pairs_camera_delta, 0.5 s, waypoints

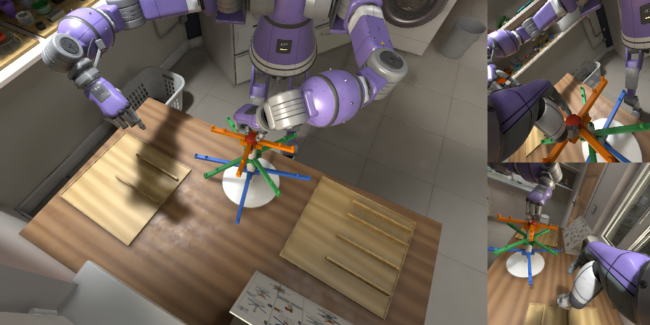R -296 -117 774, 26 43 86, 63 60 -49, 29, tips 15 16 125, 15 77 125, 6 43 74, -10 40 66. L 23 -79 773, 0 50 87, 73 59 -34, 12, tips 17 -27 124, 16 -65 124, 7 -44 67, -10 -41 60. Base. Camera 918, -1 -51 -86

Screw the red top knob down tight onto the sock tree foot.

R: position x=-1 y=+0 z=+0 grip=+1 thumb thumb_x=+0 thumb_y=+0 thumb_z=+0 index index_x=+0 index_y=+1 index_z=+0 middle middle_x=+0 middle_y=+1 middle_z=+0 ring ring_x=+0 ring_y=+0 ring_z=+0 | L: position x=+0 y=+1 z=+1 rotation rx=-0.3 ry=+0.4 rz=-0.3 grip=+12 thumb thumb_x=-2 thumb_y=+8 thumb_z=+0 index index_x=-1 index_y=-10 index_z=+1 middle middle_x=+0 middle_y=+1 middle_z=+5 ring ring_x=+0 ring_y=+1 ring_z=+5 | base forward=+0 left=+0 turn_left=+0.0
